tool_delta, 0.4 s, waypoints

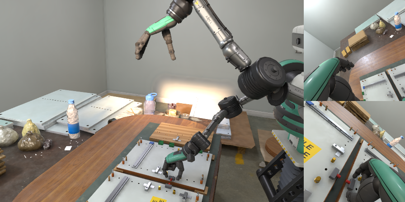R 106 657 853, -1 100 -1, -94 -1 35, 21, tips 15 22 124, 15 72 125, 6 43 68, -10 41 60, -22 41 54. L 18 117 802, 0 100 0, 99 0 -16, 96, tips 15 12 123, 21 -106 124, 4 -106 125, -13 -107 122, -28 -104 102. Base. Camera 884, 1 33 94, 100 -2 0

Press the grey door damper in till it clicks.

R500500493500500500501t500499500i500501500m500501505r500500503l500499504 L500500500500500500500 B500500500
